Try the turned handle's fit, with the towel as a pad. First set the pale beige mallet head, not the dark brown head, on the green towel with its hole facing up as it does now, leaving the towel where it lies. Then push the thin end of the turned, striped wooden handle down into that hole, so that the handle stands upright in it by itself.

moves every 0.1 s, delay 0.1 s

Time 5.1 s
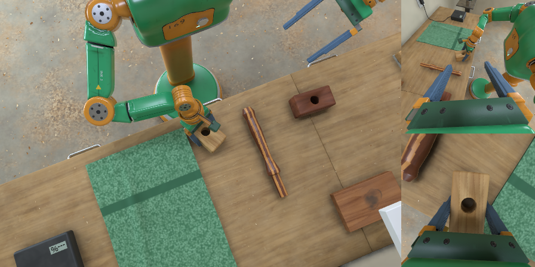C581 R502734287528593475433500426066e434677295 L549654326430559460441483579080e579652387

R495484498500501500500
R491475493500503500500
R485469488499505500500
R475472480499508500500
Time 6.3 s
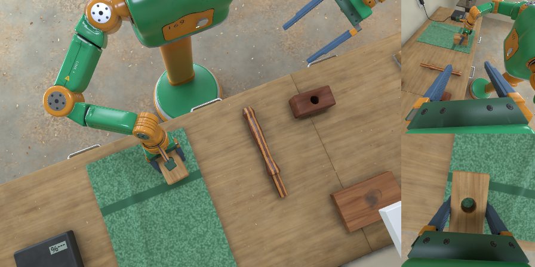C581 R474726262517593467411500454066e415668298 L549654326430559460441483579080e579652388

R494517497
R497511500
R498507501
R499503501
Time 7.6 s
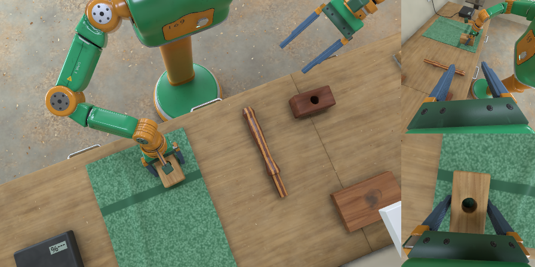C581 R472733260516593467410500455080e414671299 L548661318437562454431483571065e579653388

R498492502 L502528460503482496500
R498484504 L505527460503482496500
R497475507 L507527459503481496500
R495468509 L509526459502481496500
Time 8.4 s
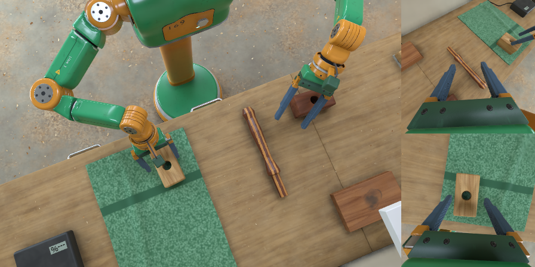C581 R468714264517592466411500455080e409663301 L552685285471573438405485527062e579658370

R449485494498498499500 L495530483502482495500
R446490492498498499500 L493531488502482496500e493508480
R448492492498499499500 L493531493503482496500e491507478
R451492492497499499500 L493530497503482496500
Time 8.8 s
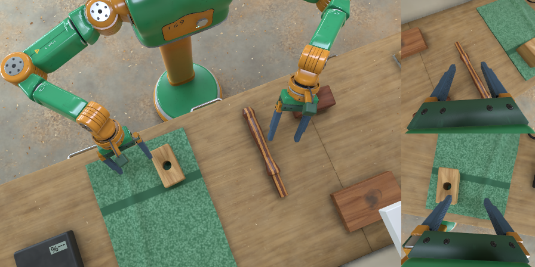C581 R448706261520591464412501453080e395657314 L550698277492577437400490501062e577661361

R458494494497499500500 L493529502503482496500
R465495495 L493526505502482497500
R475496497499500500500 L495523507502484497500
R484497498499500500500 L495520509503487497500
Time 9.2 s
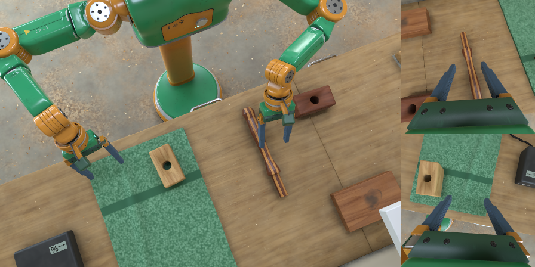C581 R430704258522589461413501451080e389653325 L547711277512580441403496475062e572666352

R492498500 L497514508502491498500
L498509506501494499500
L500505504
L500502503500499500500
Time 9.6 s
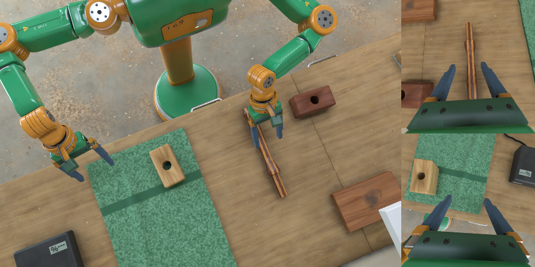C581 R425703257522589461413500451080e388652327 L545717279523581446408500461062e568670348

hold
hold
hold
hold
R502500502
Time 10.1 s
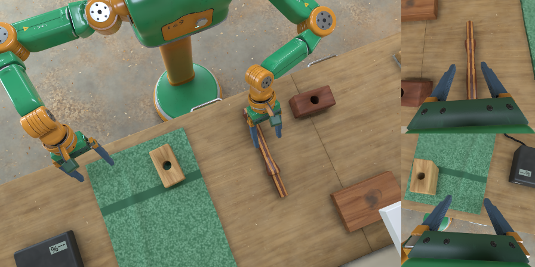C581 R425703257522589460413500451080e388652327 L545718280524581446408500460062e568670347

L502500502
hold
hold
hold
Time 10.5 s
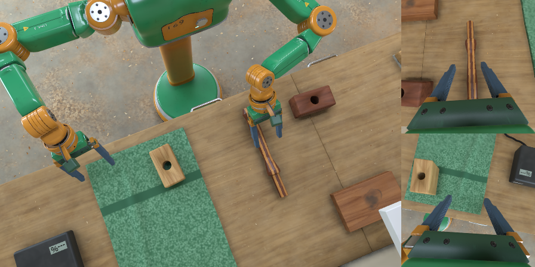C581 R426703257522589460413500451080e388652327 L545718280523581446408500460062e568670348

L499506499500501500500
L499513497500502500497
L500520494500504500500
L500525492500504500493
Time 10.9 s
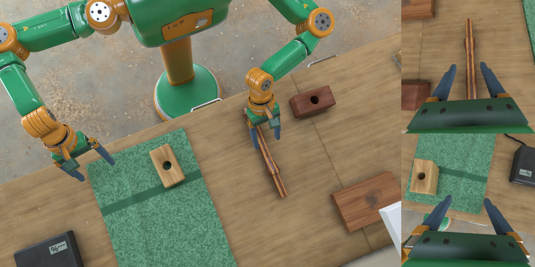C581 R426703257522589460413500451080e388652327 L545721278523581446408500462059e568671347

L502527491
L503526492500501500495
L503519495
L502512497
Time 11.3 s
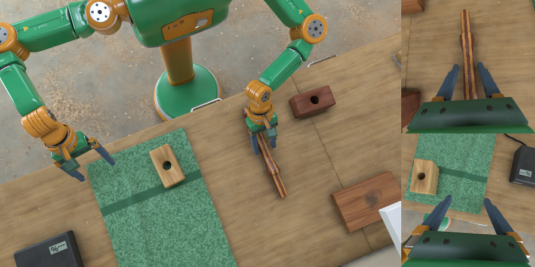C581 R426703257522589460413500451080e388652327 L545732274521582446407501464047e565676347

R501499502
L501502501
L501500501
L501500501500500500460
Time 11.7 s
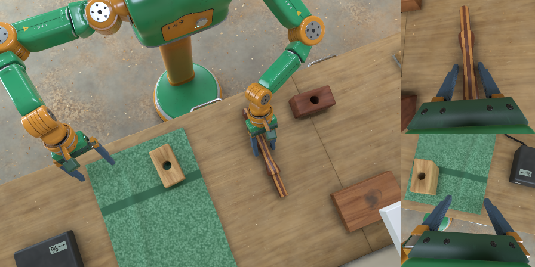C581 R426703257522589460413500451080e388652327 L546735274521581446407500464047e564677346

L500499501500500500460
L500499501499500500461
hold
hold
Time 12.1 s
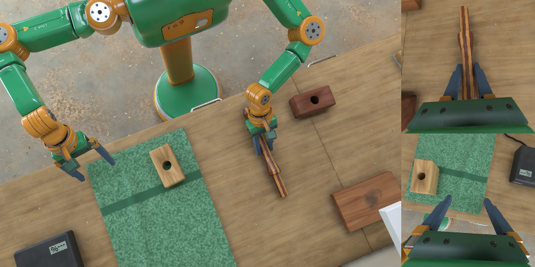C581 R426703257522589460413500451080e388652327 L546735273521581446407500464029e564677346

hold
L499491502501499502500
L497481502501498504500
L493469501502496507500
L489461501504494509500
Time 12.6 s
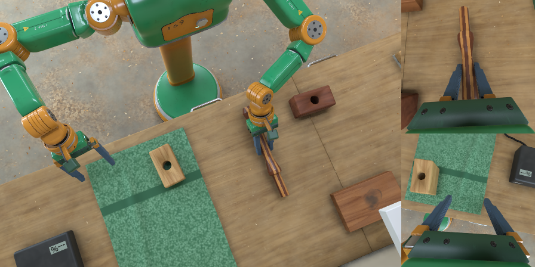C581 R426703257522589460413500451080e388652327 L545731274519582447407498463029e565676346

L482458501505492512500e496478485
L477460500505491514500
L473464499505490515500
L471468500505490516500
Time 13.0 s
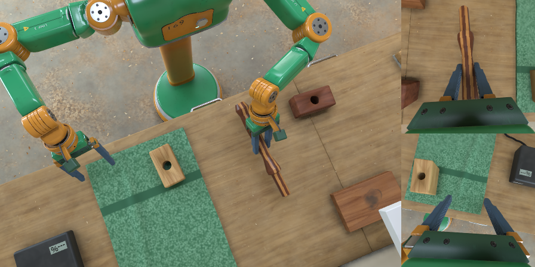C581 R426703257522589460413500451080e388653327 L538715273511588454413486453029e564668341

L471473500505490516500
L471475500505490516500
L471477500505490515500
L471478500505491515500
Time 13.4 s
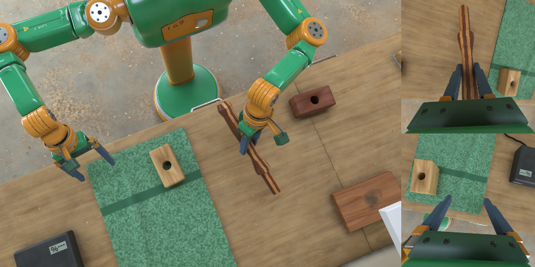C581 R426703257522589460413500451080e388652327 L526703273497593462426472439029e558663335

L471479500505491516500
L472481500505490516500
L472481500505490515500
L472482500505490515500
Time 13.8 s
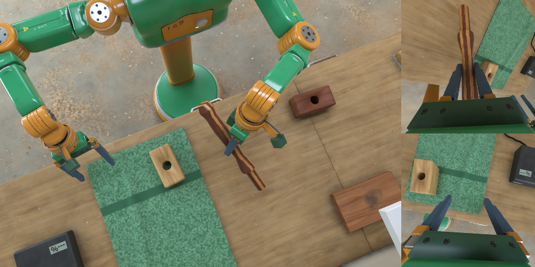C581 R426703257522589460413500451080e388652327 L514694272480593469443463426029e552659330

L472484499505490515500
L473485499505490516500
L474485500505490516500
L474486500505490515500
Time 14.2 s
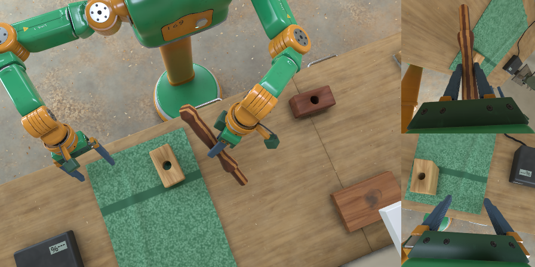C581 R426703257522589460413500451080e388652327 L503688271467590472461460417029e546657327

L474487500505491515500
L474488499505491515500
L474488499505490516500
L475490499505490516500
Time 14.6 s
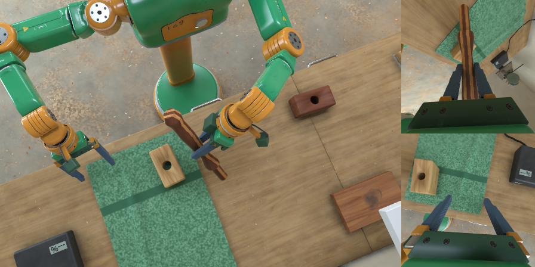C581 R426703257522589460413500451080e388652327 L490682270449582473485461409029e542657326

L476490500505490515500
L477491500506490515500
L476492499505490515500
L477493499505490515500
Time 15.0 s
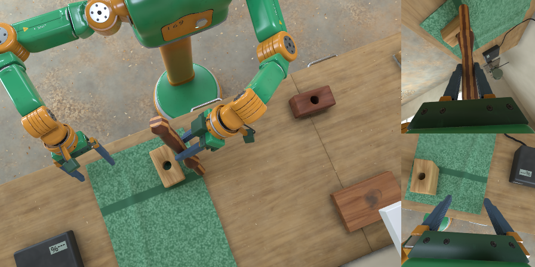C581 R426703257522589460413500451080e388652327 L479678269436571471507468405029e540660325

L479493500505491514500
L483496500504493512500
L488502500502495509500
L493507501501496506500
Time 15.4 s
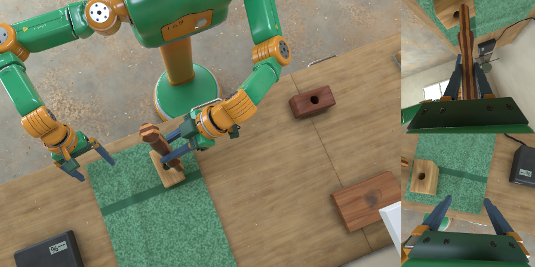C581 R426703257522589460413500451080e388653327 L470676267427560467524478405029e538665325

L497510502
L500510502
L501508502
L502505502
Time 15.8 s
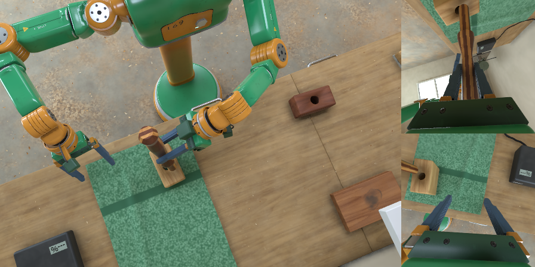C581 R426703257522589460413500451080e388653327 L468680267425556465529481406029e538669327

hold
hold
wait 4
L501499503
hold
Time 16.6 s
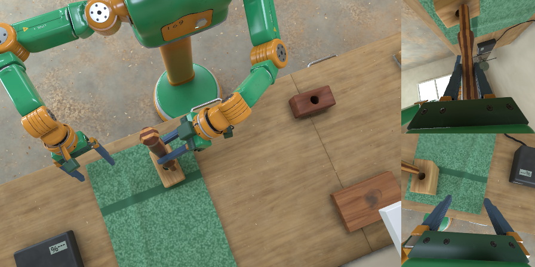C581 R426703257522589460413500451080e388653327 L468681267425557465529481406029e538670327

hold
L500499502
hold
L498499502
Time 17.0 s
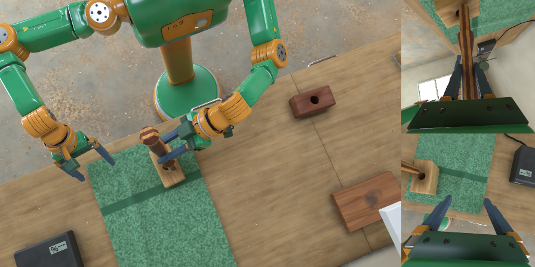C581 R426703257522589460413500451080e388653327 L468681267425557465529481406029e538670327

L496500503
L495500503
L495500503
L496500503
